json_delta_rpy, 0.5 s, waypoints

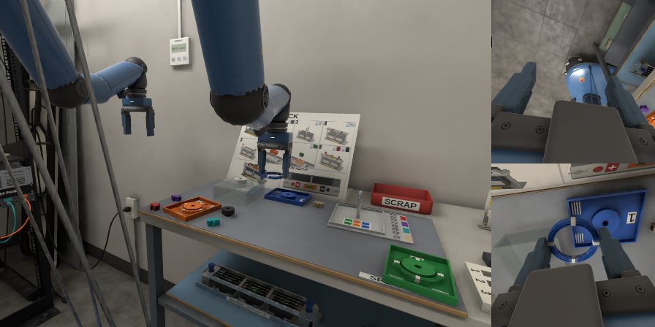R 557 -208 84, 0 0 -100, -11 -99 0, 66. L 568 308 178, 0 0 -100, 0 -100 0, 94. Base. Camera -188 -376 261, 93 32 -20, 33 -94 3

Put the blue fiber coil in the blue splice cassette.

{"right": {"position": {"x": -11.2, "y": -50.9, "z": -36.7}, "rotation": {"roll": -0.1, "pitch": -0.1, "yaw": 6.6}, "grip": 0.68}, "left": {"position": {"x": 0.3, "y": 0.0, "z": -0.2}}}
